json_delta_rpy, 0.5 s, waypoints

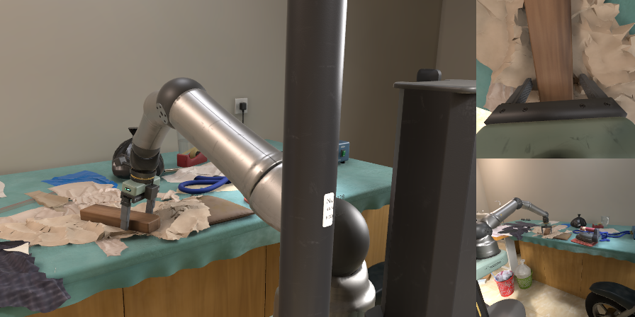R 752 -21 25, 18 8 -98, 47 -88 1, 97. Base. Camera -357 448 470, 78 -58 -22, -59 -81 1

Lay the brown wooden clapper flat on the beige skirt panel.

{"arm": {"position": {"x": -6.1, "y": -2.6, "z": 31.5}, "rotation": {"roll": 0.4, "pitch": -0.4, "yaw": -0.4}}, "base": {"forward": 0.0, "left": 0.4, "turn_left": 0.0}}
